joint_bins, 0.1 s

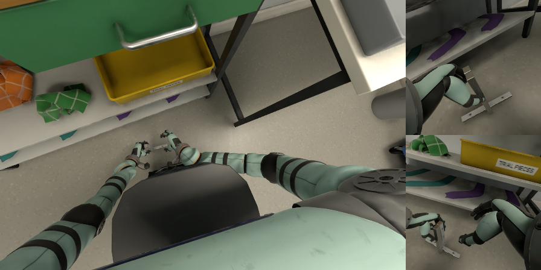R joints 32 16 -67 74 -40 -39 136, 352 52 260, 0 55 -84, 100 0 0, 50, tips 12 8 105, 18 70 106, 3 70 105. L joints 28 8 -21 28 -14 21 47, 353 154 125, -4 -43 -90, -100 -5 7, 17, tips 13 -19 105, 13 -60 105, 5 -38 53. Torso joints 6. Base. Head -15 55. Camera 308 -19 1011, 5 -15 -99, -22 -97 13

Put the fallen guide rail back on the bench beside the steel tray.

128 129 128 130 130 127 126 159 128 128 128 128 128 128 128 128 128 124 130 126 138 129 122 132 7 128 128 128 128 128 128 128 128 128 128 128 128 128 128 128
